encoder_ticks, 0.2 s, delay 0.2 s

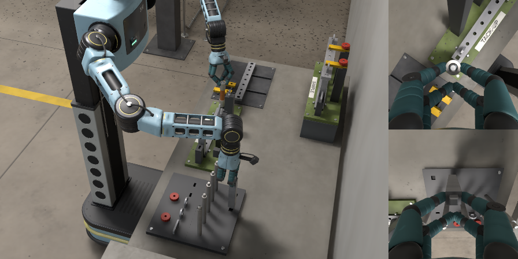R joints 66 45 -67 63 -108 87 -75, 572 -359 159, 0 0 -100, 0 -100 0, 17, tips 19 -16 129, 19 17 130, -19 5 126, -19 -5 126. L joints 64 68 -90 126 -116 56 -83, 403 175 134, 21 -28 -94, -82 -57 -1, 15, tips 18 16 129, 19 -16 130, -19 -5 126, -19 5 126. Torso joints 808. Base. Camera 779 -1359 1319, -23 70 -68, 95 31 0
2800,2557,1287,2764,822,3043,1196,17,19,-16,129,19,17,130,-19,5,126,-19,-5,126,2775,2823,1025,3481,731,2687,1100,15,18,16,129,19,-16,130,-19,-5,126,-19,5,126,808,0,0,2048

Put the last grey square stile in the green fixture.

2807,2570,1289,2821,827,3063,1210,2,18,13,113,19,-25,101,-19,-23,105,-19,24,104,2775,2824,1025,3481,732,2688,1099,17,18,18,130,19,-18,130,-19,-7,127,-19,7,126,808,0,0,2048
